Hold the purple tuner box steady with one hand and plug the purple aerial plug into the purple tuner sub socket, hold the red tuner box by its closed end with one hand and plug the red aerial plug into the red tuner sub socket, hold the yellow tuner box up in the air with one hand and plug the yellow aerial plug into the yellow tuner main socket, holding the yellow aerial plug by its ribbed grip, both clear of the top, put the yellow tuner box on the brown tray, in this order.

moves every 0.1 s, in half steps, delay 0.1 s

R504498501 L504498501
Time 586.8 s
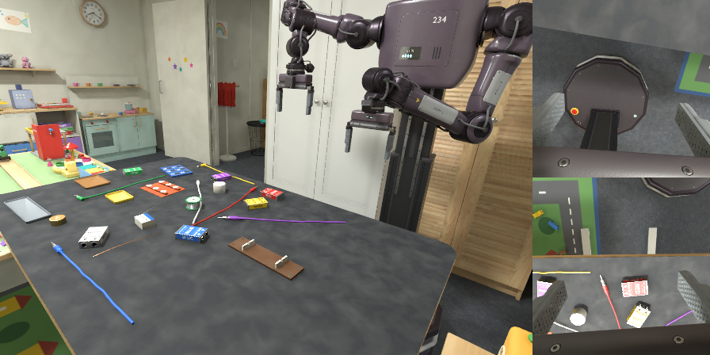C519 R527530518500600500581500441110e529438588 L581554468500600500419500559110e664532480

L502498501
L495498496495502503500
L483494489489506507500
L470488481483510514500
L455484476478514518500
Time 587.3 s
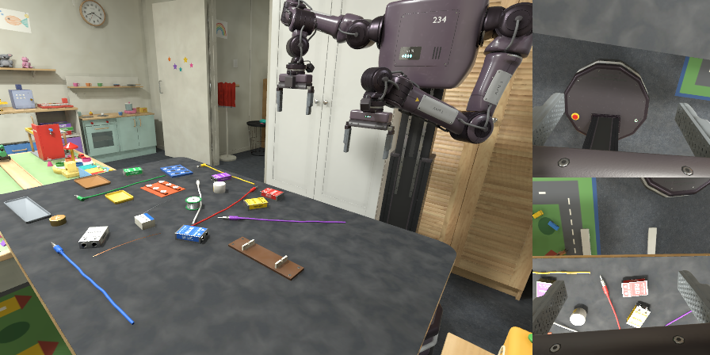C519 R527530518500600500581500441110e529438588 L579554466498600496420501560110e664532479

L443478475471518521500
L433472474467522526500
L426468476466528530500
L422466483464534531500
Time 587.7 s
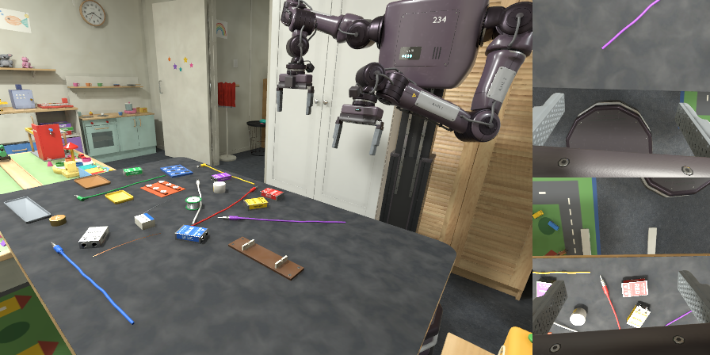C519 R527530518500600500581500441110e529438588 L566549461480595477429502570110e661529469

L419466493464538531500
L421470499464544529500e483462430
L429478506467550526500e487454425
L442490512473554521500e490446422
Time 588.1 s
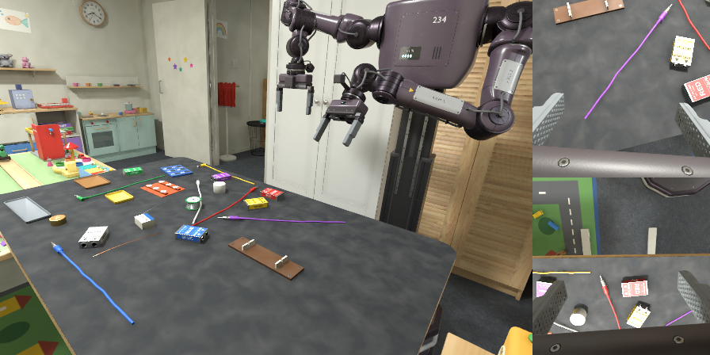C519 R527530518500600500581500441110e529438588 L547542458452579462451511586110e658522454

L461508513476554512500e492440422
L479526506480554503500e493432425
L502542494485552494500e498424429
L526556474488548484500e505420433
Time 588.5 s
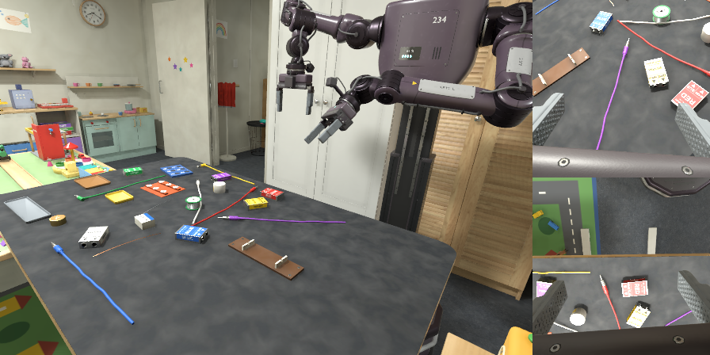C519 R527530518500600500581500441110e529438588 L537544461431567473487526596110e656509436

L552562453493542475500e507416440
L573562430498532466500e510414447
L591556412501522461500e512410453
L605544400502512457500e514410460
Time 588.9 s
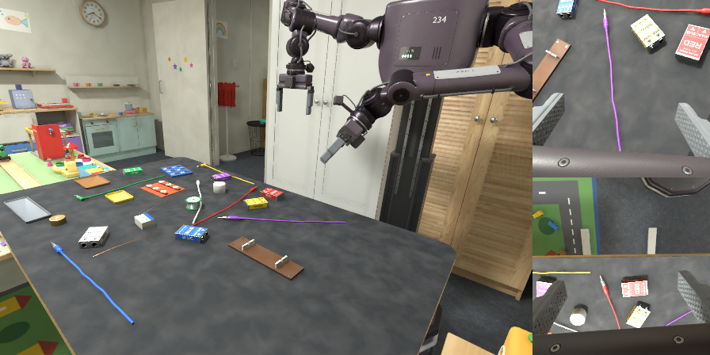C519 R527530518500600500581500441110e529438588 L547557450438577489522531593110e658490423

L615528392504502457500e515414469
L621512394506494458500e518418476
L622496399508488459500e520428483
L617484408509482463500e522438488
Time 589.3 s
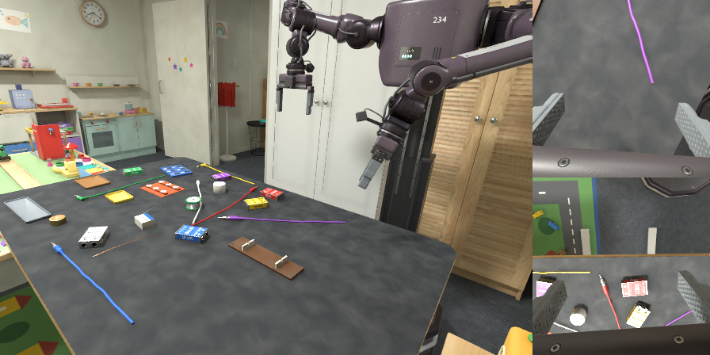C519 R527530518500600500581500441110e529438588 L571564427464593493533519593110e663471415

Re499496496 L609476420510480467500e519442491
Re499498496 L600472432508480473500e516448494
L584470448507480477500e511458499
L570472460506482481500e508466500
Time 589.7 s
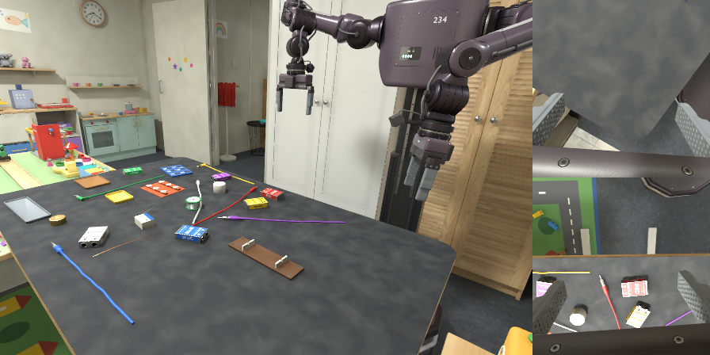C519 R527530518500600500581500441110e529438588 L594560409489599497522506597110e669458413

L554478472504486487500e508474500
L536484484503490490500
L519490491502494494500
hold
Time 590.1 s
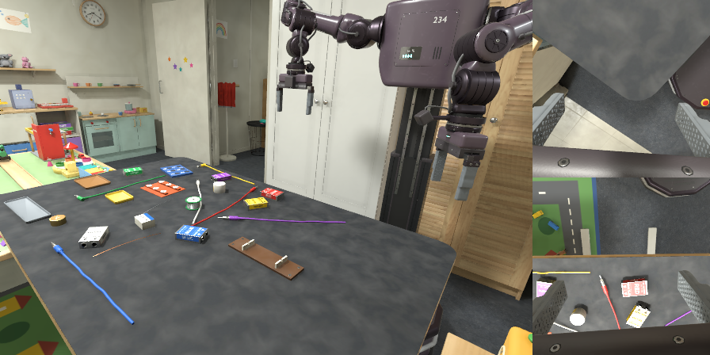C519 R527530518500600500581500441110e529438588 L606555402500600500511500599110e672452413

L504498501
hold
hold
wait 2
L504498501
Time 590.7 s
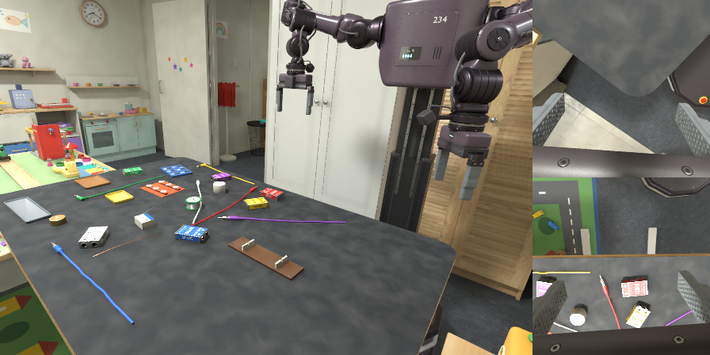C519 R527530518500600500581500441110e529438588 L607555402501600500510500599110e672452413

L506498502
hold
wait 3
R501500502500498500500
R501502502498496499500
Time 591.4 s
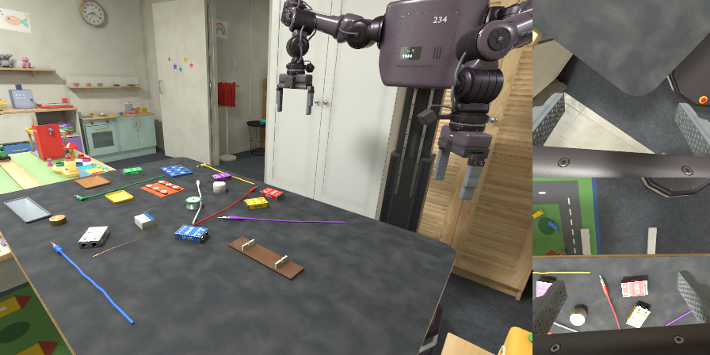C519 R527530518500600500581500441110e529438588 L607555402501600500510500599110e672452412

R501502502497492497500
R503504503495488496500
R504508501493486496500
R502512499493484496500
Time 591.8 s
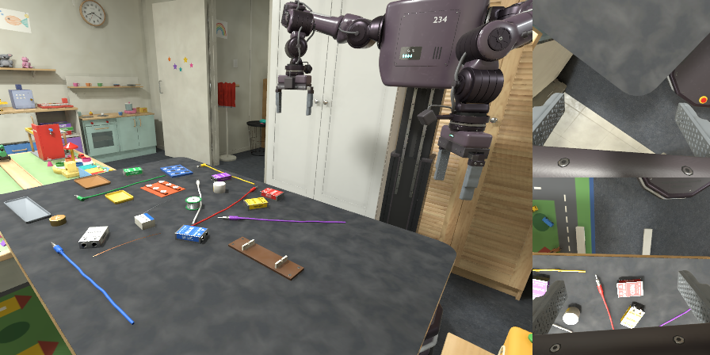C519 R527531518502600498584497447110e529441590 L607555402501600500510500599110e672452412

R505514497492480493500e499528510
R508516494490474493500e499538512
R512518489490470493500e495542509
R517522486487466494500e496548507
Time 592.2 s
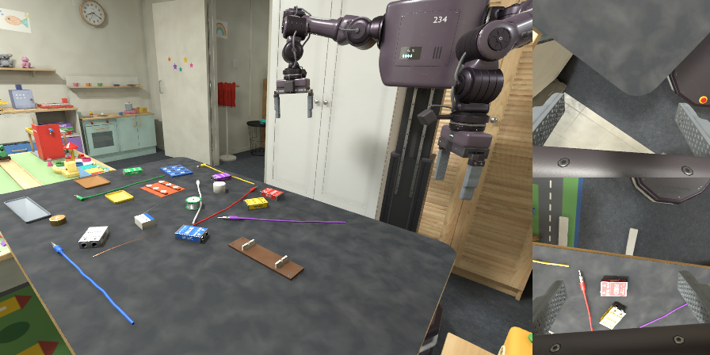C519 R528534516508599492592489461110e530446593 L607555402501600500510500599110e672452412

R520524481485462494500e494554507
R524524474483458493500e490556497
R531526467481454494500
R533526460480450496500e488558484 Le495502503
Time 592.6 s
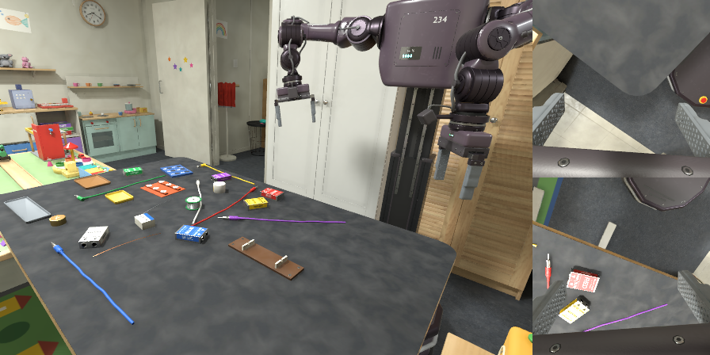C519 R531540512517597485598481491110e529455594 L607554402501600500510500599110e672452412

R536526456480446498500e487562475
R542524450477438499500e483554466
R546524451477438501500e483546459
R543518448475436505500e481538451
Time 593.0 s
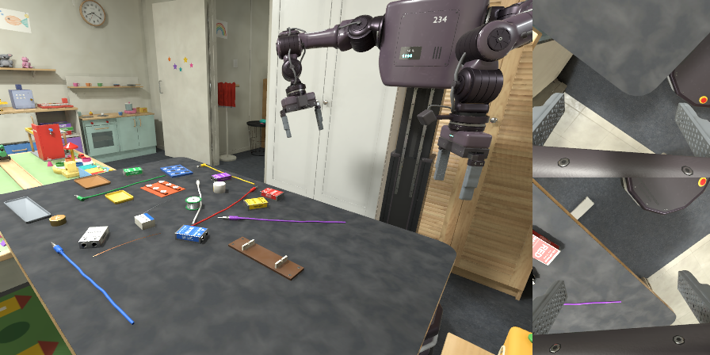C519 R539546502528594479592481534110e526466589 L607555402501600500510500599110e672452412

R544518450477432508500e480532442
R541516454478430510500e480520442
R538516457480430513500e480514435
R532514462481430513500e481506436
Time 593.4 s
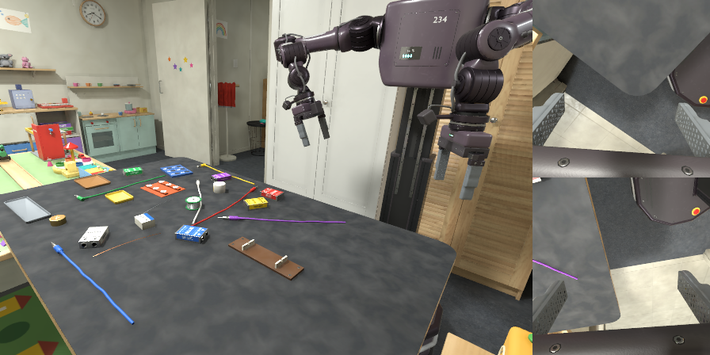C519 R548551491534592479562495578110e522472578 L607554402501600500510500599110e673452412

R525512466483430516500e483496437
R517512470484432518500e484486433
R509512476486434519500e487480438
R497510482487436521500e490474441
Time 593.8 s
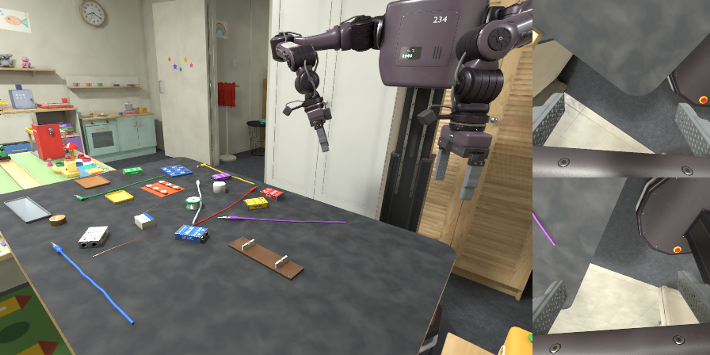C519 R553554482533593485513511599110e518471564 L607555402501600500510500599110e673452412

R489506486491438522500e493470439
R483504489494442521500e496468444
R475504493496446522500e498466449
R468502495498452520500e500462456
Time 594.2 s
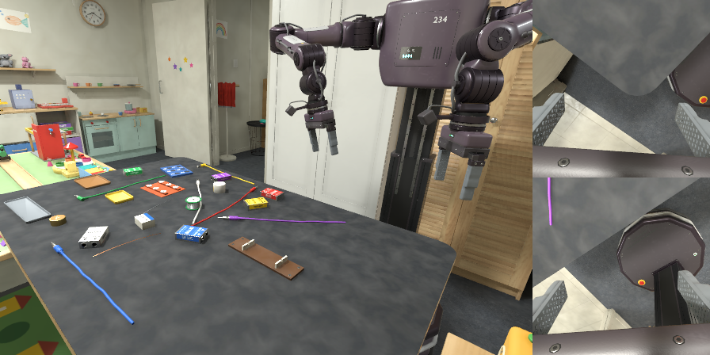C519 R551556479524597492464516592110e517465552 L607555402501600500510500599110e673452412

R466498496499458518500e501462463
R465494498501462519500e504468466
R466494500501466517500e505468468
R470494502502472513500e506472473
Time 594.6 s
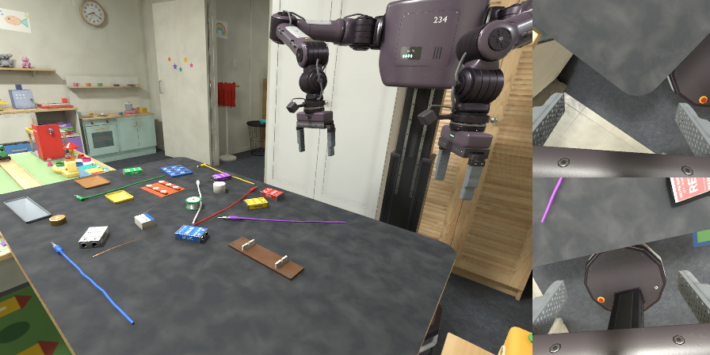C519 R543556477511599497433509574110e517457545 L607555402501600500510500599110e673452412

R475492501501478511500e504476480
R480494503502484509500e505484485
R485496502502490507500e505488483
R493496502501496504500
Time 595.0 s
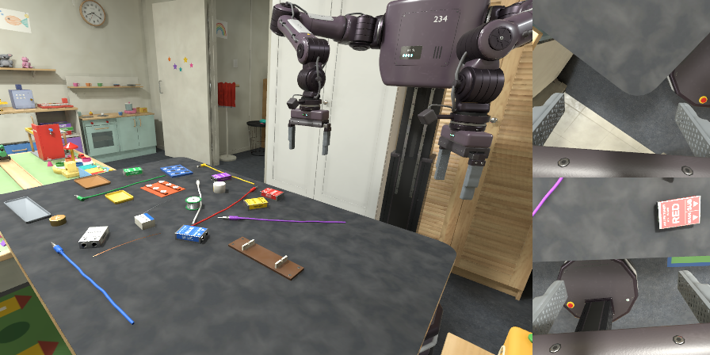C519 R536555477502600500420502560110e518451541 L607554402501600500510500599110e673452412

R500496500
hold
hold
hold
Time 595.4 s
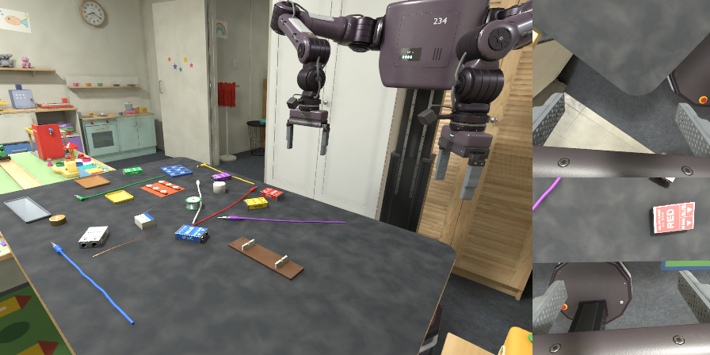C519 R535555477500600500419500559110e518450541 L607555402501600500510500599110e673452412

hold
hold
R503496503
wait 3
B502497498
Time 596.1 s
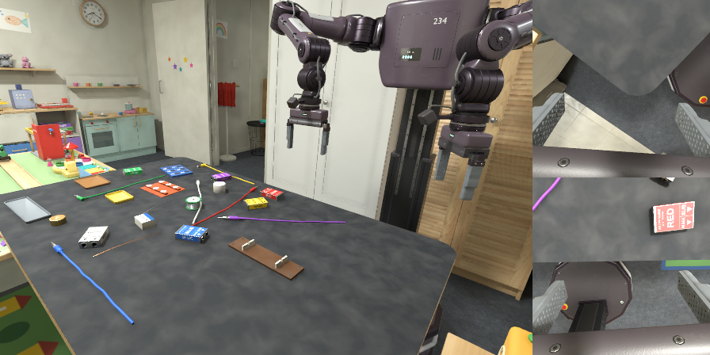C519 R535555478500600500419500559110e518450541 L607555402501600500510500599110e673452412

B506491495
R499500502 B512483490
B517474485
B522466481
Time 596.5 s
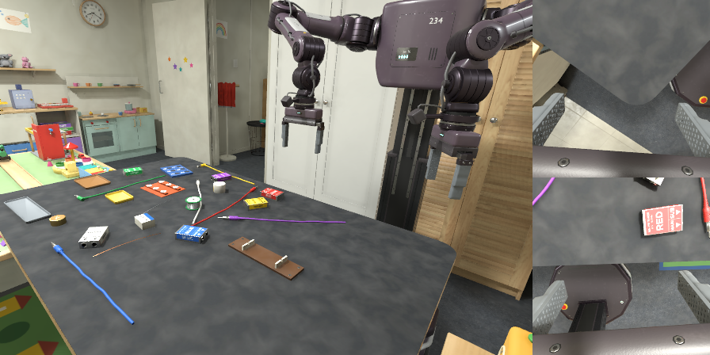C519 R529554480500600500420500561110e513450543 L599554402500600500512500599110e666452412

B527460477
B530455474
B532450472
B534447470
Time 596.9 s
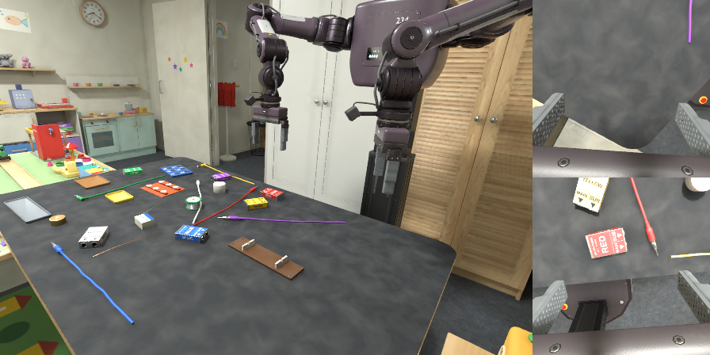C519 R502555490500600500425500566110e494451553 L566555408501600500520500598110e637452412

B536445468
B536445468
B535445469
B534447470
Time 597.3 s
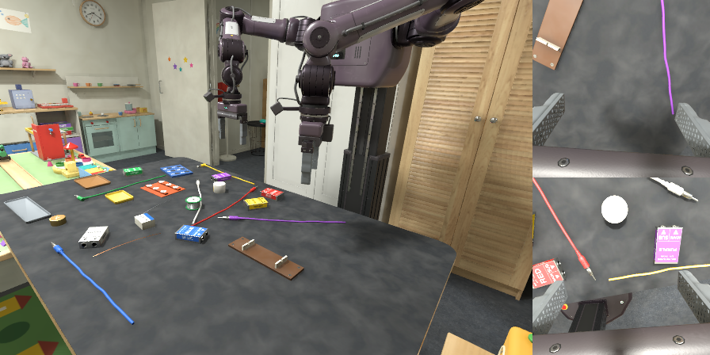C519 R469555507500600500432500573110e468450570 L525555419501600500529500596110e597452416

B533450471
B530454473
B527460477
B522467481
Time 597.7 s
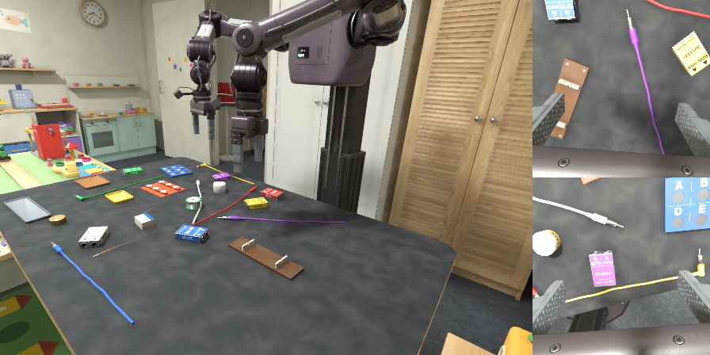C519 R442555525501600500439500579110e445450588 L489555432501600500537500593110e560452423

B518473485
B513481489
B507490494
hold
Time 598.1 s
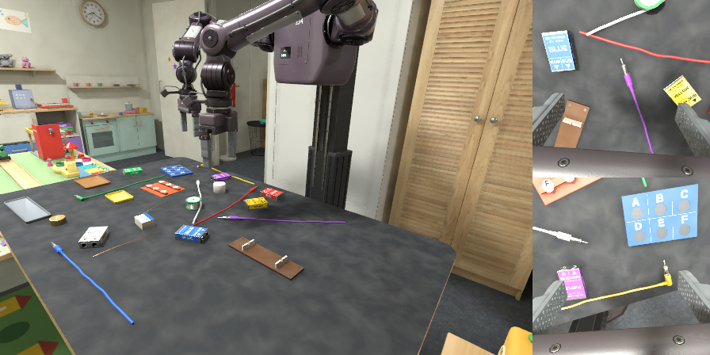C519 R429555534501600500442501581110e433450598 L472555439501600500541500591110e540452428

hold
hold
hold
hold
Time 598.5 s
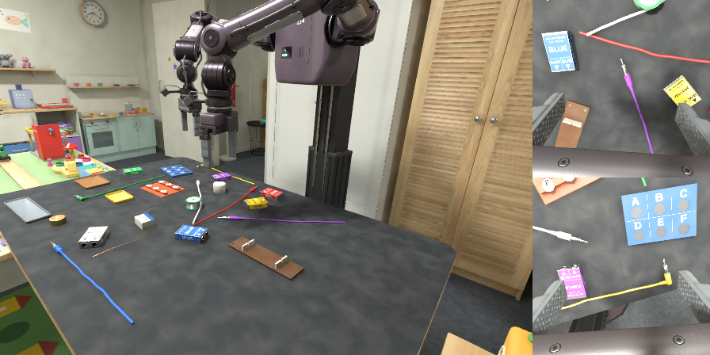C519 R430554533500600500442500581110e432450599 L473554439500600500541500591110e539452428

hold
hold
hold
hold
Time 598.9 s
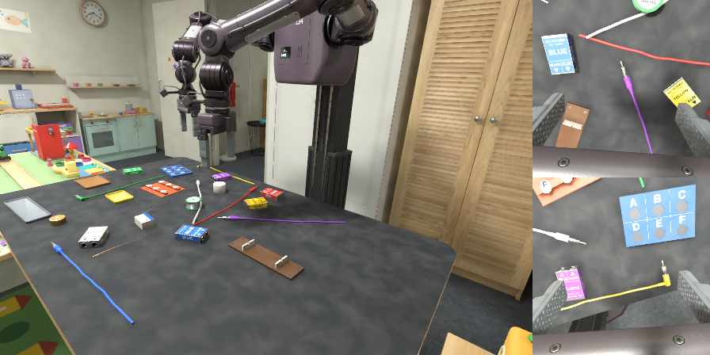C519 R429555534501600500442500582110e432450599 L472555439501600500541500591110e538452428

hold
R502502501 L502502501
R502514501e500516494 L502514501e493518502
R502530501e500534494 L502530501e495534503
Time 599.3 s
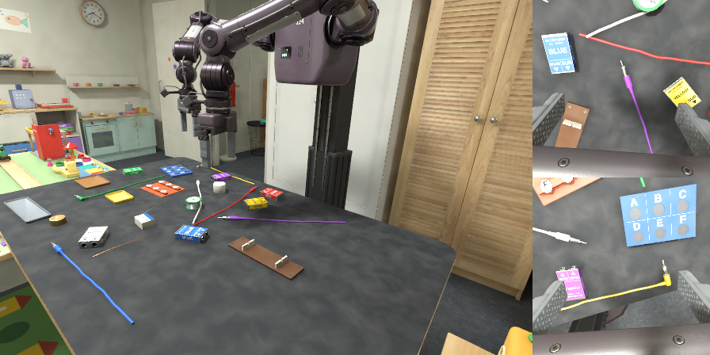C519 R429555534500600500442500581110e432451599 L472555439500600500541500591110e538452428

R502540501e499546496 L502540501e495546503
R502542501e499546496 L502542501e495548503
R502538501e499542496 L504540501e495544503
R502526501e499530496 L504526501e496532501
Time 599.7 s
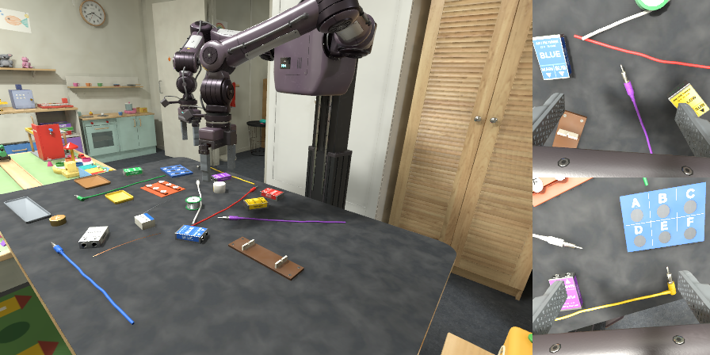C519 R429565534500600500442500582110e432459599 L472565439501600500541500591110e538461428

L502510501e496516501
Le493500504
hold
hold
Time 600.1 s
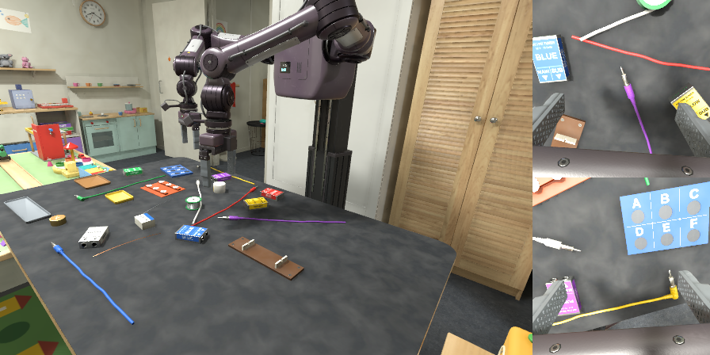C519 R429567534500600500442500581110e432463599 L472567439500600500541500591110e538465428

R502500501
R506502502500500500460 L504502501500498500460
R515502500499500502500 L512518501500490506460
R528506496496500505500 L520538502500476513460
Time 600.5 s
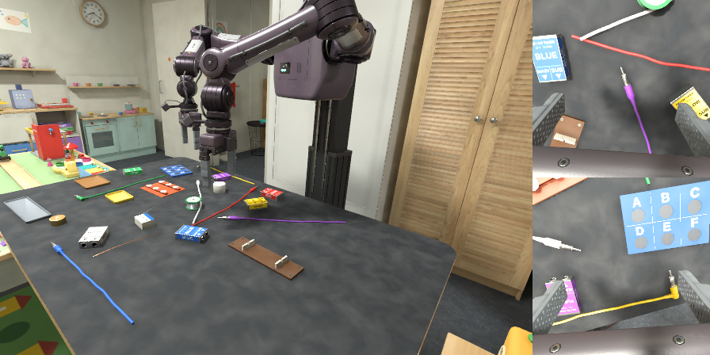C519 R429567534500600500442500582110e432463599 L472568439500600500540500592110e538465428

R548512491493498508500 L531566501504456522500
R570520489490496512500 L538578499508444529500
R586526486487496517500e495518482 L536560498507456525500
R592532484485496521500e493520460 L525534499504474514500
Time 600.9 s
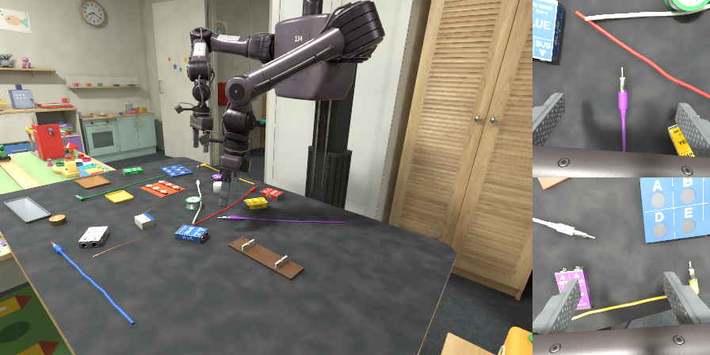C519 R441571532493600494441501580074e432466599 L479582439484599500507501600108e551474423

R590542485483496522500 L512514501500488506460
R581548487484496520500 L504504501499498502460
R564546490487498515500 L499498502500500500463
R545542495490498512500
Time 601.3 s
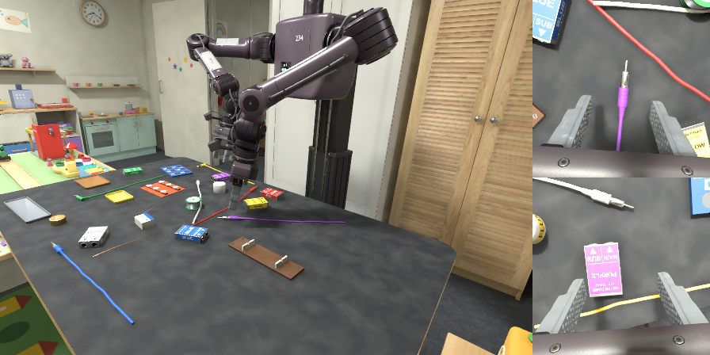C519 R460581528478596482438500579070e431473588 L481585439479598500500500600050e557477422

R530530498
R517516499497500503500e502526492 L501498502
R508506500
hold
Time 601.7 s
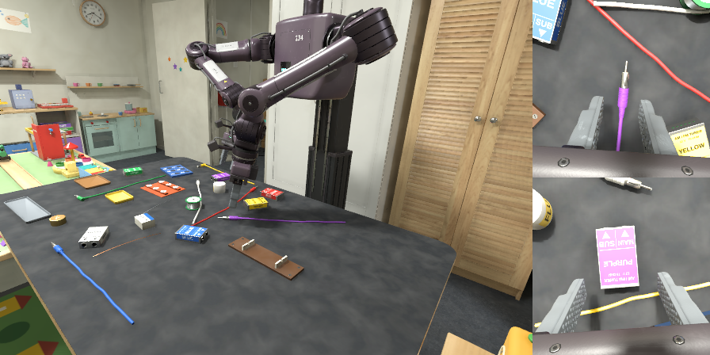C519 R466587527473594479438500578070e431481581 L481585439479598500499500600034e557477422

hold
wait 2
R499500502 L499498502
hold
hold
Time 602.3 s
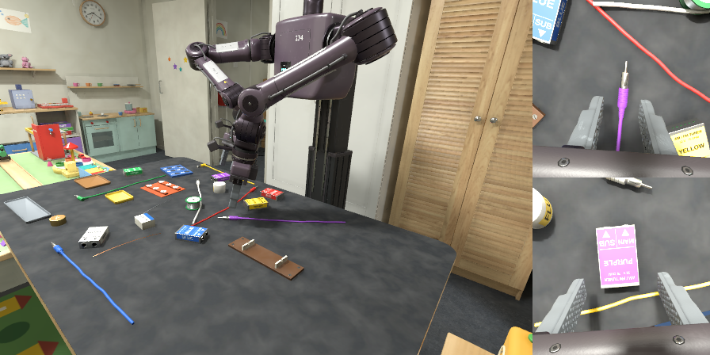C519 R465587527473594479438500578070e431482582 L481585439479598500499500600034e557477422

R502500501499500502493 L501502502500500500494
R501510498 L505514504
R500522494 L509528505
R500534494500498500500e503526503 L509542505500502500500
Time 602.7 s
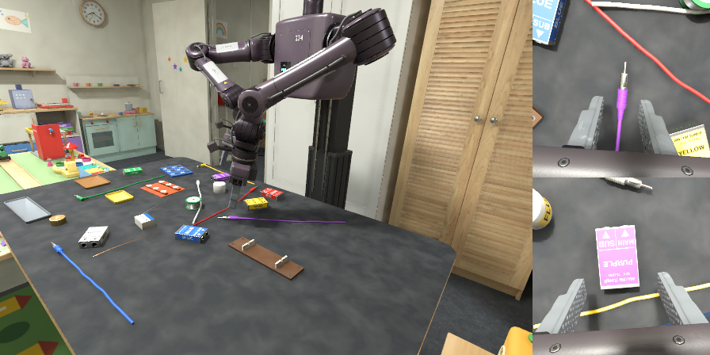C519 R465588527473594478438500578068e431483581 L481587439479598500499500600034e556478422

R501538498e506536514 L507548504
R499530502e505526512 L505536504
R501518502 L501520502
R501508502 L502508501
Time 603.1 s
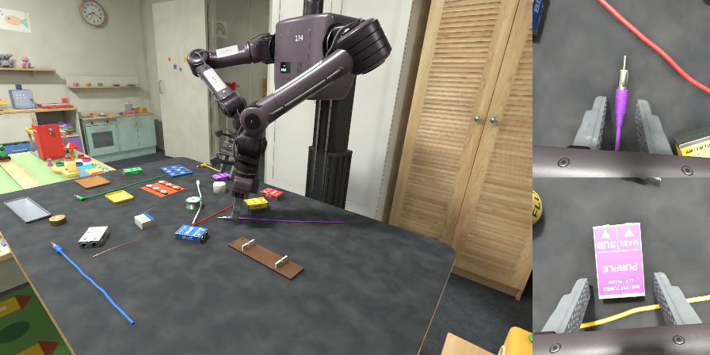C519 R465595526473594479437500578063e432489582 L483596440479598500500500600028e555482423

hold
hold
R501498502500500500460 L501498502500500500471
R501498502500500500460
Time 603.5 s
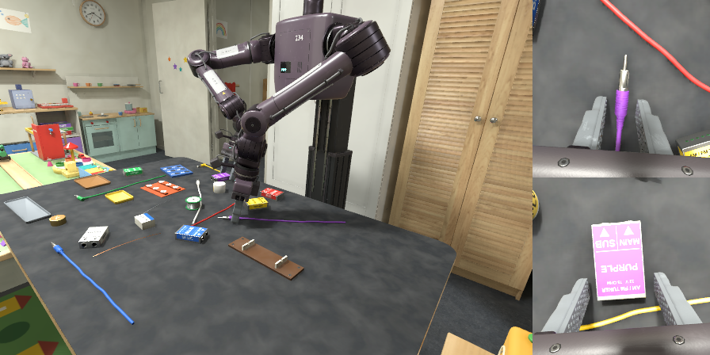C519 R465596526473594478437500578063e433489582 L483597439479598500500500600028e554483423

R501498502500500500460
hold
R502500501500500500460
R502500501500500500460
R502500501500500500490
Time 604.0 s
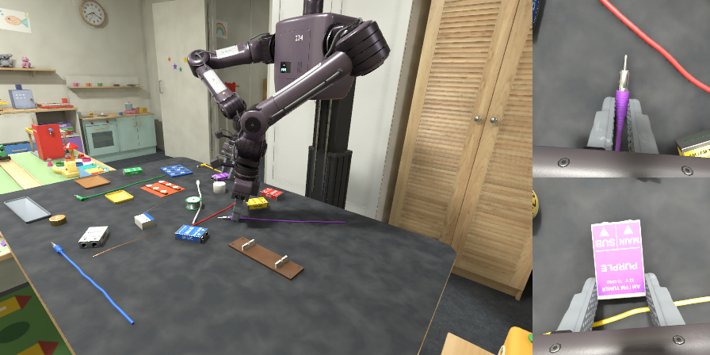C519 R465596526473594478437500578045e433489582 L483597440479598500500500600012e554483423

R501500502500500500490
R501500502500500500490
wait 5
R501500502500492500500e502504513 L501486502
R501500504500482500500e499506539 L499468502
R499498510500464500500e502502565 L499440502500502500500
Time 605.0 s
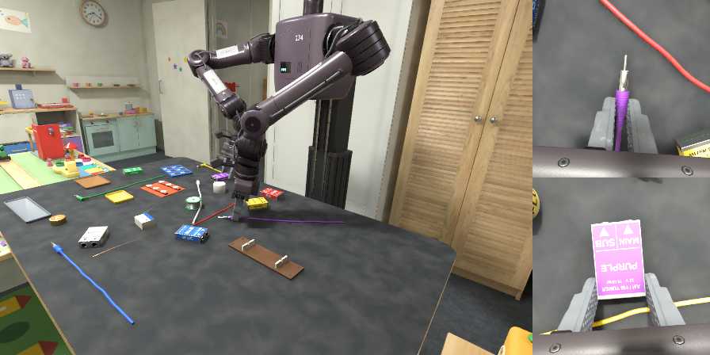C519 R465596526474594478435500576045e433489584 L483596440479598500500500600011e555483423

R499498512500452500500e504498576 L500414506499510498500
R499498510498462499500e505494560 L498392508497524497500
R498498506498478499500e504496535 L497382510495540494500
L497376510496550493500
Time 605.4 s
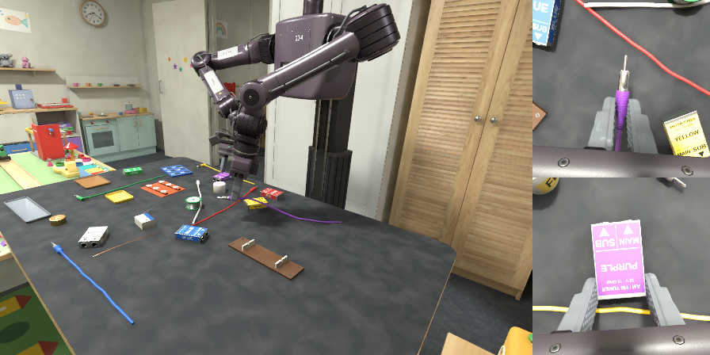C519 R465596528481594471417500555045e433489598 L482578440480598501509501600011e559474421

R500498500500498500500 L497382518497554491500e487434509
L493414550497558491500
L491452585496562493500
L491500606498564493500
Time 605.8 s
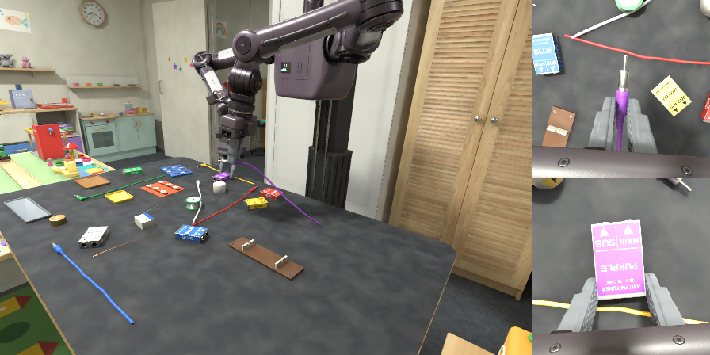C519 R465596528482594471414500552044e434489600 L481555446486599505548502588011e557460423

L492536612500564494500
R502500501 L492552612502564494500
L492552612503566497500e411516538
L494552613505566497500e411518547
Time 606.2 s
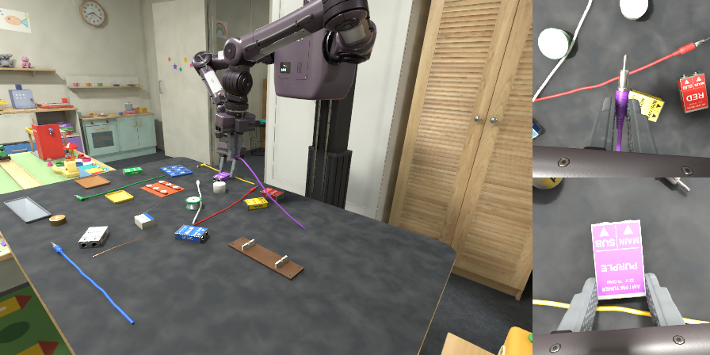C519 R464596528482594471414500552044e434489600 L479560470495599509584500554011e540461428

L492552610507564498500e413526555
L475558599506562500500
L456562579506560500500
L428560539508558500500
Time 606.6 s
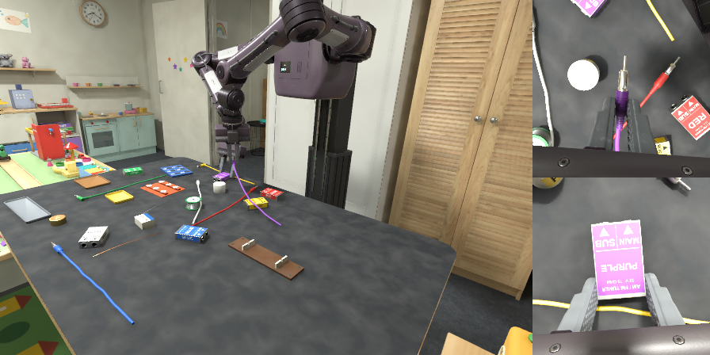C519 R465596528482594471414500552044e434489599 L475572494503599513600496507011e520467440

L404558499510556503500
L402560479510550503500
L414562481508544502500e448546597
L453554505505534504500e466542578
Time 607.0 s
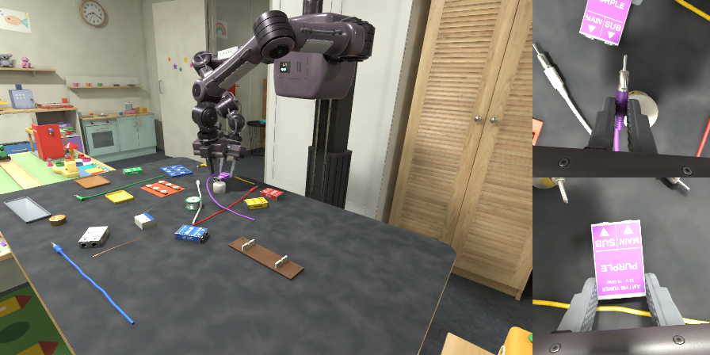C519 R464596528482594470414500552044e434489599 L456587497510598518593497464011e506476458

L498542529503520503500e489548536
L521526529501508502500e502534507
L521508521e502516499
L512498510e502508499
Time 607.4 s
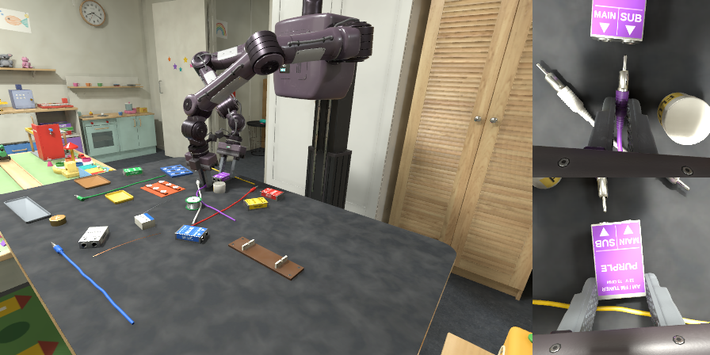C519 R464596528482594470414500552044e434489599 L451597501512598519586499448011e502484468

hold
L504498501
hold
hold
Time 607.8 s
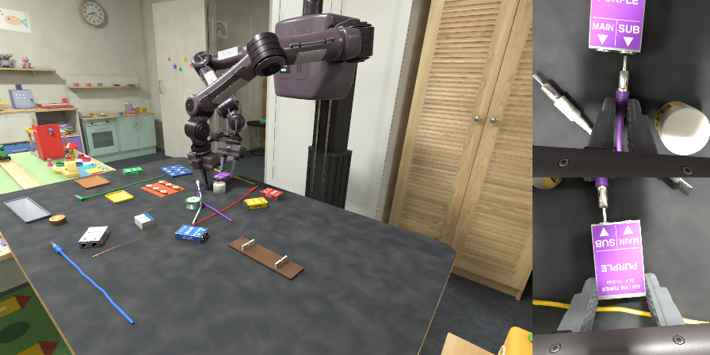C519 R464596528482594470414500552044e434490599 L452597503512598519586500448011e503485467

hold
L505498497
R504498499 L505498497
L505498497
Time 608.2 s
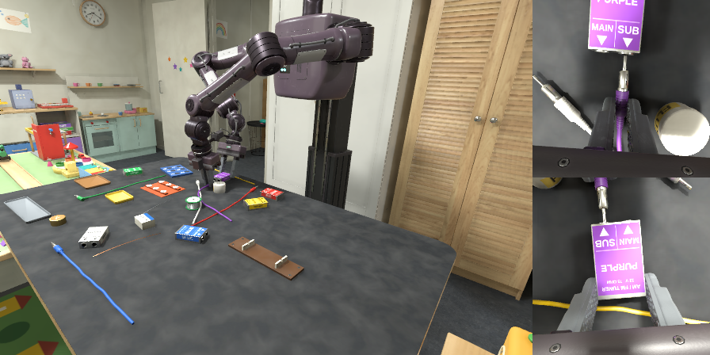C519 R464596528482594470414500552044e434490599 L453597503512598519586499448011e503485467

hold
hold
hold
hold
